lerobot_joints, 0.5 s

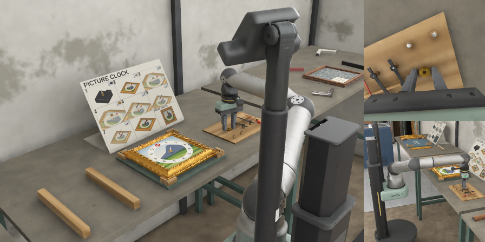R joints 79 69 85 75 -68 91 12, 498 -412 22, 0 0 -100, 30 95 0, 33. Torso joints 338. Base. Camera -457 782 764, 65 -63 -42, -70 -71 -3
{"j1.pos": 79.4, "j2.pos": 68.6, "j3.pos": 85.0, "j4.pos": 74.7, "j5.pos": -68.2, "j6.pos": 90.8, "j7.pos": 12.1, "grip.pos": 30, "t1.pos": 338.2, "forward.pos": 0.0, "left.pos": 0.0, "turn_left.pos": 0.0}

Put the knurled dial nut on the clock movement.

{"j1.pos": 79.4, "j2.pos": 69.1, "j3.pos": 85.9, "j4.pos": 74.7, "j5.pos": -69.0, "j6.pos": 91.5, "j7.pos": 12.4, "grip.pos": 0, "t1.pos": 337.2, "forward.pos": 0.0, "left.pos": 0.2, "turn_left.pos": 0.0}
